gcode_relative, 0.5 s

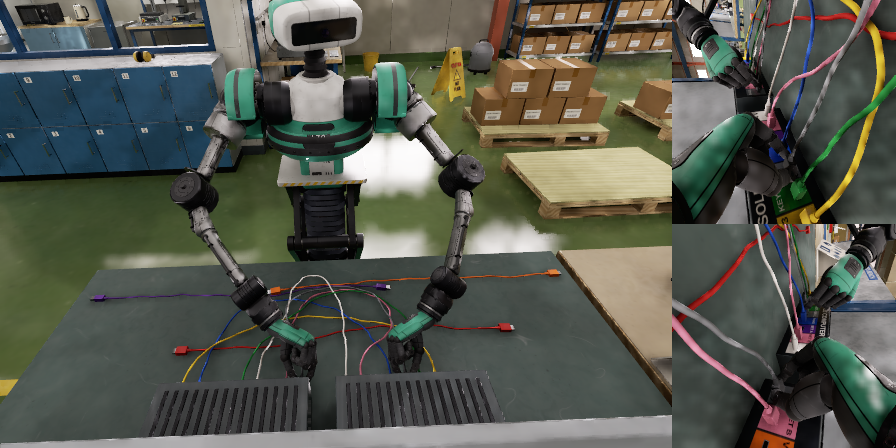R 624 -54 45, 70 2 -72, -2 100 1, 3, tips 17 35 124, 17 60 125, 7 45 63, -10 43 55, -22 42 51. L 622 180 46, 71 0 -71, 3 100 3, 3, tips 17 -35 124, 15 -60 125, 7 -45 63, -10 -43 56, -22 -42 51. Base. Camera 1079 38 795, -81 0 -59, 2 100 -3

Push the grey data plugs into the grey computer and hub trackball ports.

T1 G91 G1 X1.7 Y-1.8 Z1.2 A-0.9 B0.2 C1.6 S0.2
T1 M100 (thumb) 0.0 2.6 -1.5
T1 M100 (index) 0.2 -1.9 -1.8
T2 G91 G1 X2.1 Y1.0 Z0.6 A1.6 B0.2 C-1.3 S0.0
T2 M100 (thumb) 0.2 -3.5 -2.7
T2 M100 (index) 1.5 4.5 -3.5
